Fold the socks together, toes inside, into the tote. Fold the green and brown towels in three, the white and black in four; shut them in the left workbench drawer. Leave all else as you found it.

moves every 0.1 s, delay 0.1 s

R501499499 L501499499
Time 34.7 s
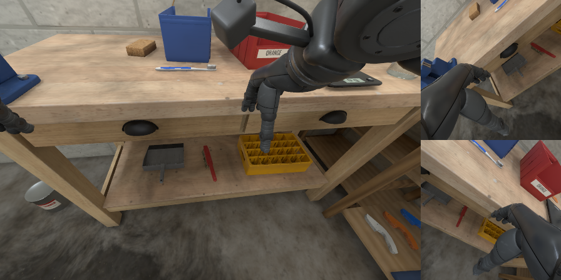C545 R524546308500600500492500600096t515488623i521606624m504606625r487607622l472604602e601521273 L436537277500600500508500400096t515512623i521394624m504394625r487393622l472396602e372523225 E494519

E508499
E528495
E558490
E592484
E622479
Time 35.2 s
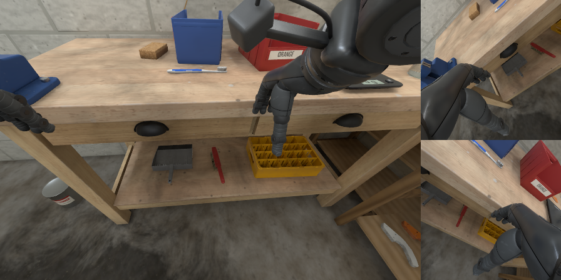C544 R530547306500600500500500600096t515488623i521606624m504606625r487607622l472604602e605521264 L440538282500600500500500400096t515512623i521394624m504394625r487393622l472396602e372523235 E499519

E645475
E658473
E662472
E655473
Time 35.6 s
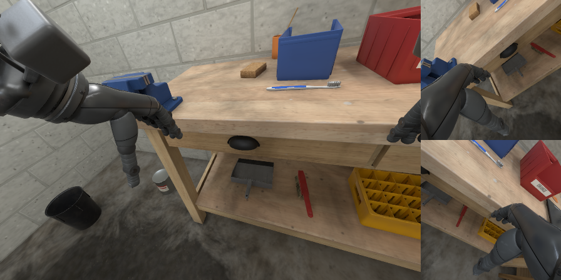C534 R565550280500600500548500588096t515488623i521606624m504606625r487607622l472604602e611525208 L475541302500600500452500412096t515512623i521394624m504394625r487393622l472396602e393526294 E531513

E638476
E612481
E579487
hold
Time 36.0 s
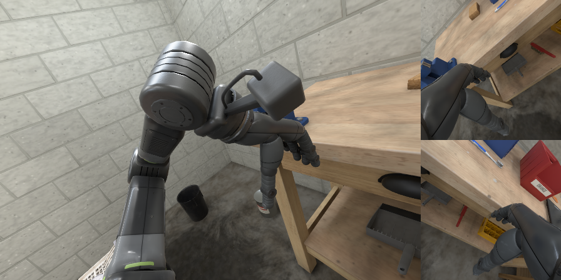C517 R582557233500600500589500545096t515488623i521606624m504606625r487607622l472604602e578531148 L521548303500600500410500455096t515512623i521394624m504394625r487393622l472396602e449533343 E565507

hold
hold
hold
hold
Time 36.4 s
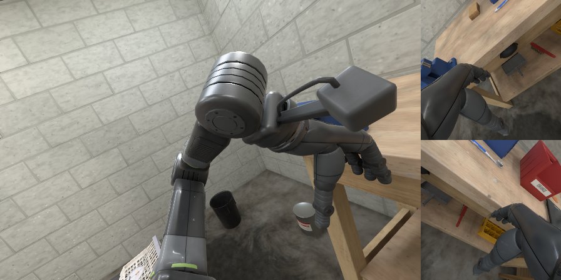C512 R581559219500600500596500529096t515488623i521606624m504606625r487607622l472604602e563533136 L532550298500600500404500471096t515512623i521394624m504394625r487393622l472396602e468535350 E574506

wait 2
E498500
E486500
E466500
E441500
E415500
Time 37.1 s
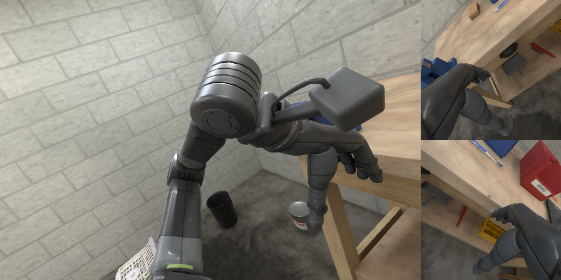C513 R582558223500600500594500534096t515488623i521606624m504606625r487607622l472604602e568533139 L529549299500600500406500466096t515512623i521394624m504394625r487393622l472396602e462535348 E572506

E391500
E369500
E349500
E333500
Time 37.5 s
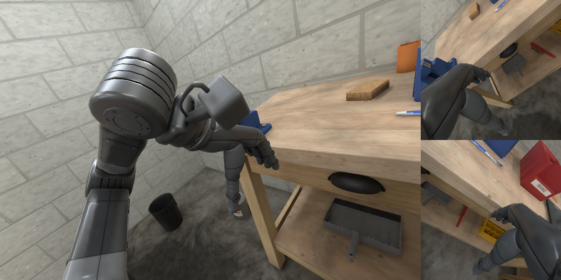C522 R577555257500600500572500569096t515488623i521606624m504606625r487607622l472604602e599530175 L498546305500600500428500431096t515512623i521394624m504394625r487393622l472396602e417531322 E549506

E321500
E314500
E312500
E313500
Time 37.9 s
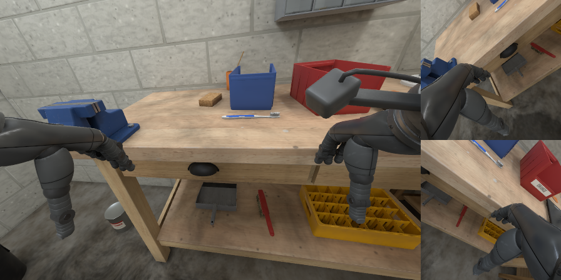C531 R540552299500600500513500599096t515488623i521606624m504606625r487607622l472604602e609526248 L448543287500600500487500401096t515512623i521394624m504394625r487393622l472396602e374528249 E508506

E319500
E328500
E343500
E361500
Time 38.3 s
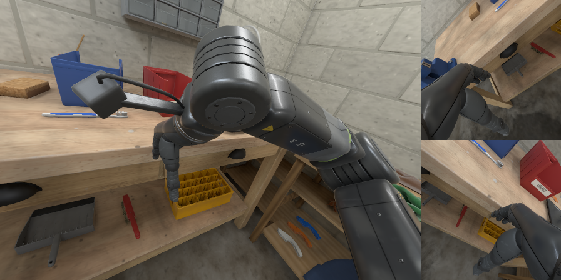C526 R483554308500600500446500584096t515488623i521606624m504606625r487607622l472604602e568528313 L420545239500600500554500416096t515512623i521394624m504394625r487393622l472396602e388530163 E464506

E384500
E408500
E434500
E461500
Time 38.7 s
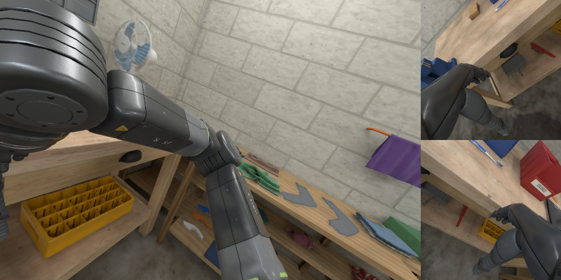C515 R444558288500600500410500544096t515488623i521606624m504606625r487607622l472604602e514533336 L426549196500600500590500456096t515512623i521394624m504394625r487393622l472396602e438534115 E433506

hold
hold
hold
hold
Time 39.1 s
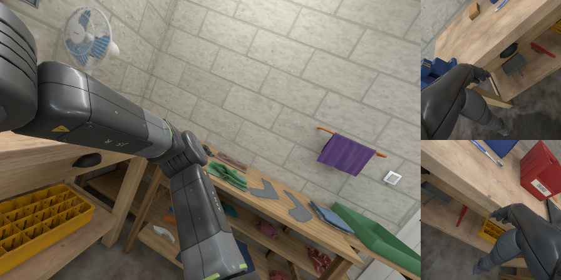C512 R436559279500600500405500530096t515488623i521606624m504606625r487607622l472604602e499534337 L432550186500600500595500470096t515512623i521394624m504394625r487393622l472396602e456535107 E426506

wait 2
L501498500
R501496500 L502496500
R502491499500500501500e500496499 L502491500500500501500e498497502
R503485499e501492498 L503486499e498493502
R503481500e504486497 L503481499e500487501
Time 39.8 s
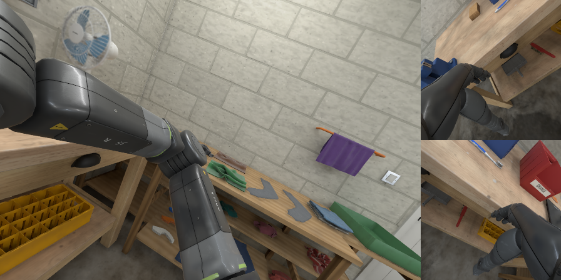C512 R436558279500600500405500530096t515488623i521606624m504606625r487607622l472604602e498534337 L432549186500600500595500470096t515512623i521394624m504394625r487393622l472396602e456535107 E425506

R503478500e506482496 L503479500e503482500
R502476500e505481496 L502477500500500501500e502482502
R501474500500500500500e504480495 L501474500e501481503
R500474500e506478495 L501474500e502479502
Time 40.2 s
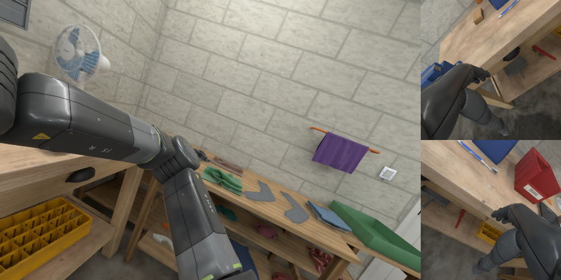C511 R429560280499600500404499529096t515488623i521606624m504606625r487607622l472604602e492537338 L426552187499600500596501471096t515512623i521394624m504394625r487393622l472396602e450539109 E425506

R501473500500500501500e508474495 L502473500e505476501
R502478500e508477496 L502478500e506478500
R502482500e507481497 L501481500e505481500
R500481501e506480496 L500481501e504481500
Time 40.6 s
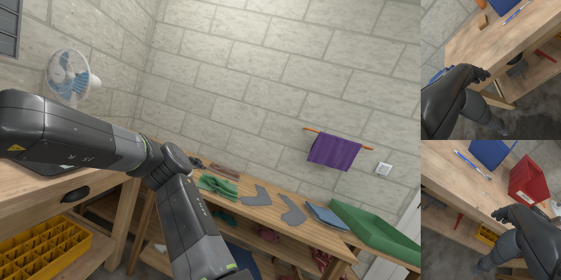C510 R421563282499600500404499529096t515488623i521606624m504606625r487607622l472604602e486540339 L418554189499600500596501471096t515512623i521394624m504394625r487393622l472396602e444543112 E425506

R500477501e508476495 L500477501e506478500
R501477500e508476495 L502476501e506477500
R502477500e508475495 L502476500e507477499
R501476500e507475495 L501476500e506477500
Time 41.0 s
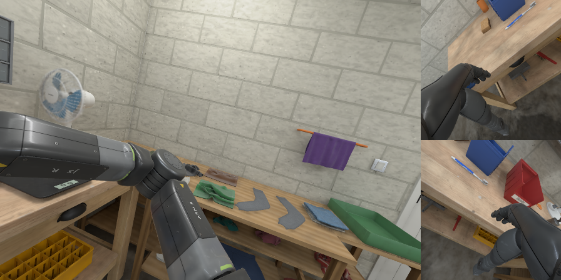C509 R412567284499600500404499528096t515488623i521606624m504606625r487607622l472604602e480543339 L410558191499600500596501472096t515512623i521394624m504394625r487393622l472396602e439546114 E425506

R501478501e506477496 L500478500e505478500
R500479500e505479495 L500479500e504481501
R501479500e506478496 L501479501e505479500
R501477500e506476495 L501477501e505478500
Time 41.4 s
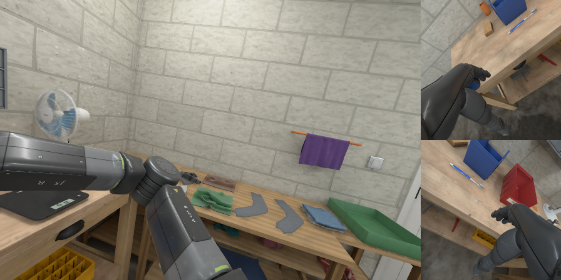C508 R404569286499600500404499528096t515488623i521606624m504606625r487607622l472604602e475545340 L402561193499600500596501472096t515512623i521394624m504394625r487393622l472396602e434549116 E425506

R501476501e506475495 L501476501e505477501
R501479501e505478496 L501478500e504480501
R500481501e504480496 L500481500e503482500
R500479500e505478496 L500478500e504480501
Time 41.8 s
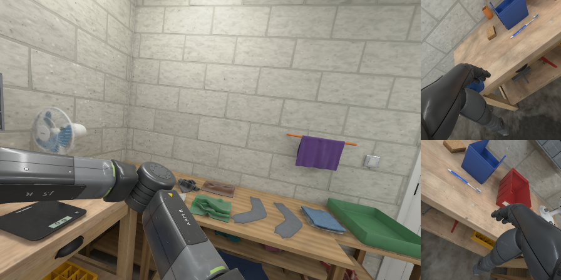C508 R397571288499600500404499527096t515488623i521606624m504606625r487607622l472604602e470546340 L395562195499600500596501472096t515512623i521394624m504394625r487393622l472396602e429551119 E425506

R501477500500500500500e504477495 L501476501500500500500e503479502
R502479500e504479496 L502479500e502482502
R501480500e504480496 L501480500e503481501
R500481500e503480497 L500482500e503482500
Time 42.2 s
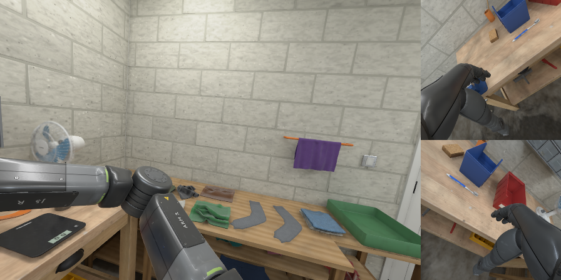C507 R392572290499600500404499527096t515488623i521606624m504606625r487607622l472604602e466547340 L390563196499600500596501473096t515512623i521394624m504394625r487393622l472396602e425552121 E425506

R500478501e503478496 L500478501500500500500e503479502
R501479501e503479497 L501478501e502481502
R501476501500500500500e503476497 L501476501e502479502
R501476501e503475496 L501475500e502478502
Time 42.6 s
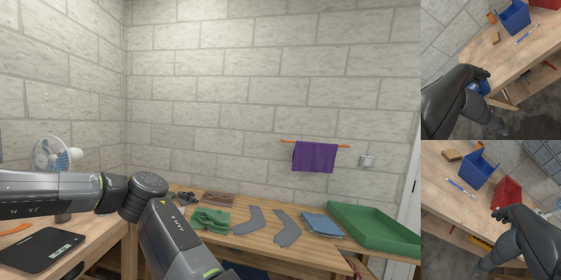C506 R386574291499600500404499527096t515488623i521606624m504606625r487607622l472604602e463548340 L385565198499600500596501473096t515512623i521394624m504394625r487393622l472396602e421554122 E425506

R501475500e503474496 L500475500e502478502
R501479500e502478497 L501478500e501481502
R500477500e502478497 L501477501e501481502
R500479501e501480498 L501479501e500482502
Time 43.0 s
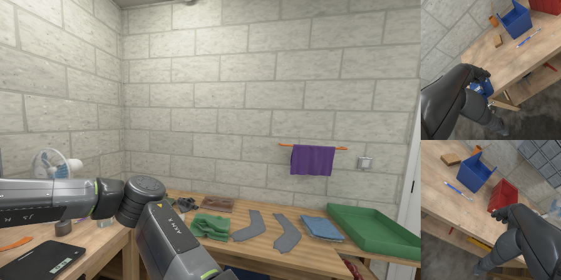C506 R382575292499600500404499527096t515488623i521606624m504606625r487607622l472604602e460549340 L381566199499600500596501473096t515512623i521394624m504394625r487393622l472396602e418556124 E425506

R501478501e501479498 L501478500500500499500e500481502
R502477500e501477498 L501477500e500481502
R501477500500500500500e501476498 L500476500e500480502
R501481500e501478499 L501481501e500483502
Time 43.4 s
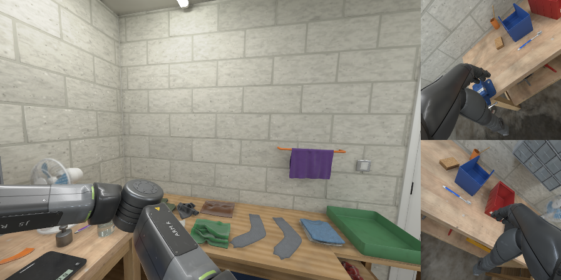C506 R379576293499600500404499527096t515488623i521606624m504606625r487607622l472604602e458550340 L378567200500600500596500473096t515512623i521394624m504394625r487393622l472396602e416558126 E425506

R501485501e500483499 L501485501e499487502
R501488501e500488499 L501488501e497493503
R501493501 L501492500e497499504
hold
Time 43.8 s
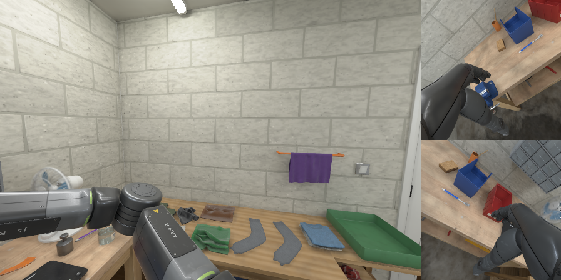C505 R378578293500600500404500527096t515488623i521606624m504606625r487607622l472604602e457551341 L376569200500600500596500473096t515512623i521394624m504394625r487393622l472396602e414561127 E425506

hold
hold
E498505
E488526
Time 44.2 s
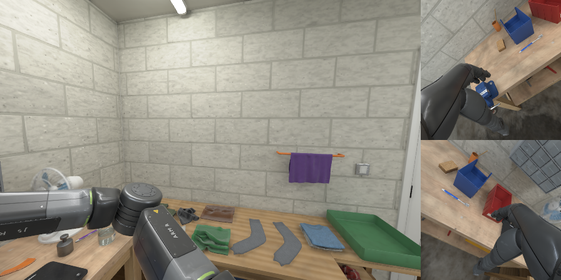C505 R378578293500600500404500527096t515488623i521606624m504606625r487607622l472604602e457551341 L376569200500600500596500473096t515512623i521394624m504394625r487393622l472396602e413561127 E425506

E475557
E463583
E459593
E465578
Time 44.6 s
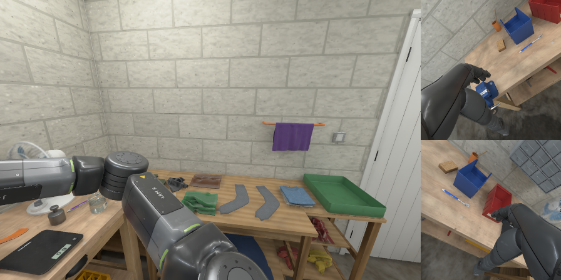C518 R371573281500600500402500518096t515488623i521606624m504606625r487607622l472604602e446545335 L379564188500600500598500482096t515512623i521394624m504394625r487393622l472396602e424556119 E420519

hold
hold
hold
hold
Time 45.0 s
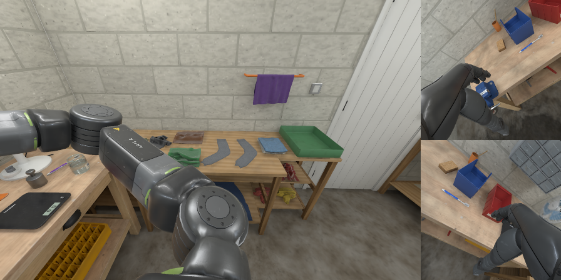C531 R367568269500600500400500508096t515488623i521606624m504606625r487607622l472604602e435540331 L384559177500600500600500492096t515512623i521394624m504394625r487393622l472396602e434551113 E414531

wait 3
B500500499
B502498495
B504496488
B506493480
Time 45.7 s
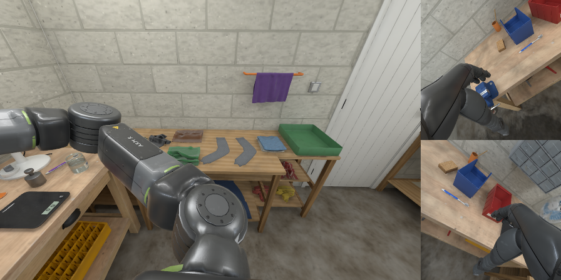C531 R367567269500600500400500508096t515488623i521606624m504606625r487607622l472604602e435540331 L384558177500600500600500492096t515512623i521394624m504394625r487393622l472396602e434551113 E414531

B508491473
B510489466
R501499502 B513486459
B514484452
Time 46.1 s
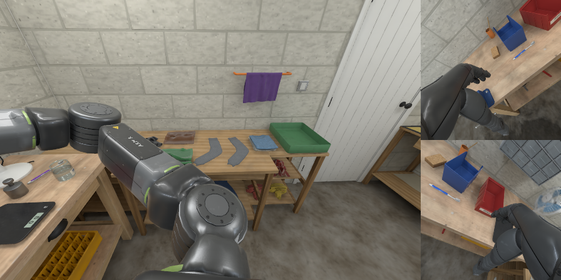C531 R367568269500600500400500508096t515488623i521606624m504606625r487607622l472604602e435540331 L383558177500600500600500492096t515512623i521394624m504394625r487393622l472396602e434551113 E414531

B516481445
B517480440
B520478434
B521476429
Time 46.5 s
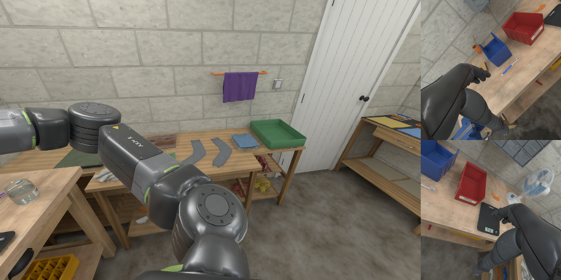C531 R367568269500600500400500508096t515488623i521606624m504606625r487607622l472604602e435540331 L384559177500600500600500492096t515512623i521394624m504394625r487393622l472396602e434551114 E414531

B521474426
B522473421
B523472418
B524471416
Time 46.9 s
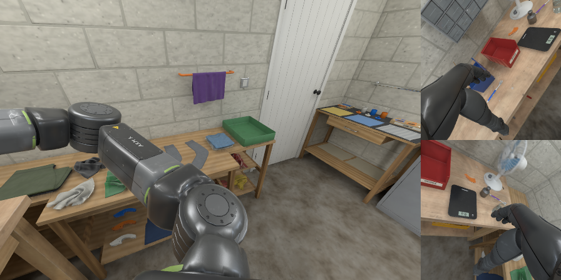C531 R367568269500600500400500508096t515488623i521606624m504606625r487607622l472604602e435540331 L384559177500600500600500492096t515512623i521394624m504394625r487393622l472396602e435551113 E414531

B525470414
B525470412
B525469412
B525469411
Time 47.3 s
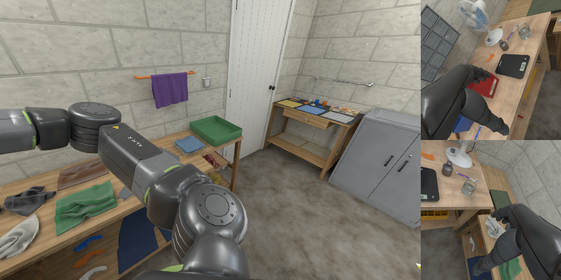C531 R367568269500600500400500508096t515488623i521606624m504606625r487607622l472604602e435540331 L384558177500600500600500492096t515512623i521394624m504394625r487393622l472396602e435551113 E414531

B526469410
B525470411
B525470414
B524471417
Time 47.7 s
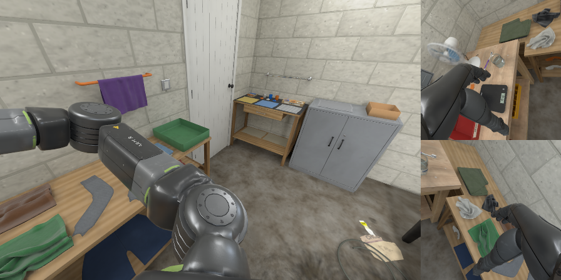C531 R367567269500600500400500508096t515488623i521606624m504606625r487607622l472604602e435540331 L384558177500600500600500492096t515512623i521394624m504394625r487393622l472396602e435551113 E414531

B523472419
B522473422
B521475426
B520477432
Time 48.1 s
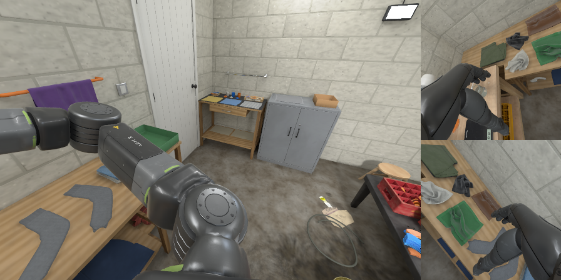C531 R367568269500600500400500508096t515488623i521606624m504606625r487607622l472604602e435540331 L384558177500600500600500492096t515512623i521394624m504394625r487393622l472396602e435551113 E414531

B518479437
B517480442
B515482448
B514484454
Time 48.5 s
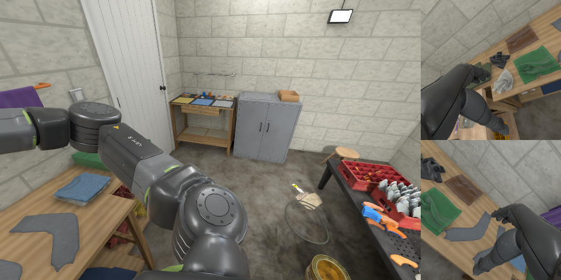C531 R367568269500600500400500508096t515488623i521606624m504606625r487607622l472604602e435540330 L384558177500600500600500492096t515512623i521394624m504394625r487393622l472396602e435551113 E414531

B512487461
B510490468
B507492475
B505494483
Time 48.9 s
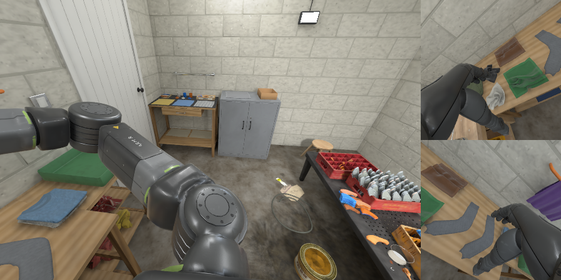C531 R367568268500600500400500508096t515488623i521606624m504606625r487607622l472604602e435540330 L384558177500600500600500492096t515512623i521394624m504394625r487393622l472396602e435551112 E414531

B503497491
hold
hold
hold
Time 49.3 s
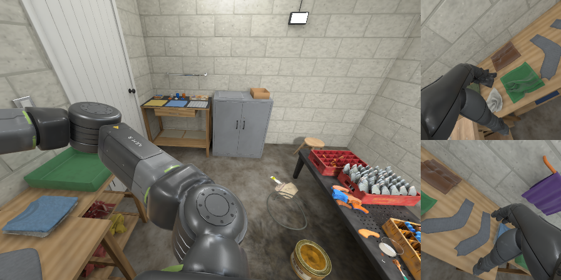C531 R367567268500600500400500508096t515488623i521606624m504606625r487607622l472604602e435540330 L384558177500600500600500492096t515512623i521394624m504394625r487393622l472396602e435551112 E414531

hold
hold
hold
E505501
